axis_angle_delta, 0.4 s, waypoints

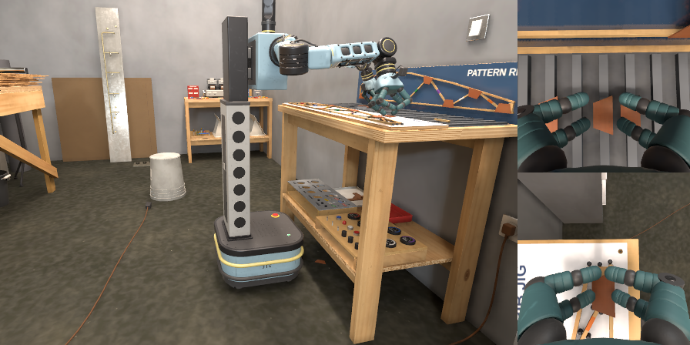R 304 -604 890, 0 -42 -91, -100 0 0, 3, tips 19 -10 107, 19 9 105, -19 17 110, -19 -19 110. L 676 63 883, 41 -1 -91, -2 -100 0, 33, tips 19 25 109, 19 -24 109, -19 -25 109, -19 24 109. Base. Camera -357 -1500 998, 23 93 -28, 97 -24 0

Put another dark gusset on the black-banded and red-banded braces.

right position: 0.0 0.0 0.0; gripper: 0.2; index: 0.0 0.0 0.0; middle: 0.0 -0.9 -0.5; ring: 0.0 0.9 -0.5
left position: 0.4 0.1 0.0; rotation: 0.25 -0.58 0.77 1.3; gripper: 3.3; thumb: 0.0 0.0 0.0; middle: 0.0 0.0 0.0; ring: 0.0 0.0 -0.1
base: 0.0 0.0 0.0
